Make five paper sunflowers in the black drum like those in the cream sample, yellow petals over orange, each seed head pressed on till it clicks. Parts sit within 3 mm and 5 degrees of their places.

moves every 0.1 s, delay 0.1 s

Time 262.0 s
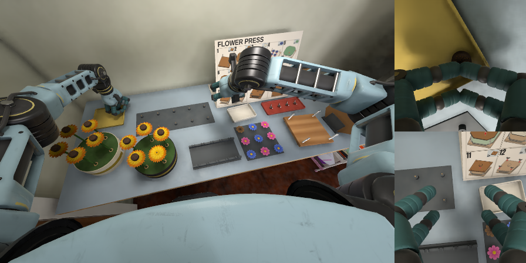C560 R526592346493584555599500512058t519463631i519537631m481537631r481463631e603556296 L401636362501600500538499593000t519505609i519494609m481493609r481506609e407559288

L491500498t500496497i500507496r500495497
L490500498m500505497
L492500497m500505497r500495497
L494500497
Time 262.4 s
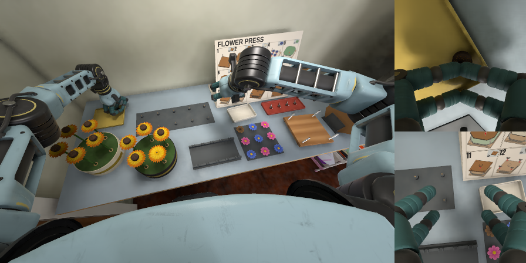C560 R526592346493584555599500512058t519463631i519537631m481537631r481463631e603556296 L398636362501600500538499593000t519505609i519494609m481494608r481506608e407560288

L496498498
L498496498
hold
L500496498
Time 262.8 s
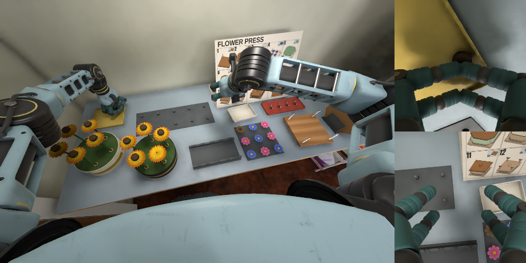C560 R526592346493584555599500512058t519463631i519537631m481537631r481463631e603556296 L396636361501600500538499593000t519505609i519494609m481494608r481506609e407560288

Lt500498499i500503498m500502499r500499499
Lt500499499i500502498m500501499
hold
Lm500501499
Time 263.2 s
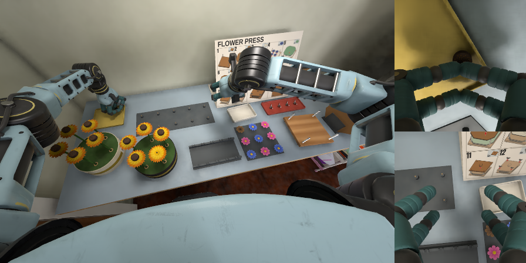C560 R526592346493584555599500512058t519463631i519537631m481537631r481463631e603556296 L396635361501600500537499593000t519506609i519494609m481493609r481506609e407559288

Lt500499499i500502498m500501499r500499499
L501497498t500504500i500497499m500497500r500503500
L501496498t500512500i500489500m500489500r500511500
L500493498500501501500t500516500i500484500m500485500r500515500
L500490498500503501500t500514500i500486500m500487500r500513500
L500490498500508501500
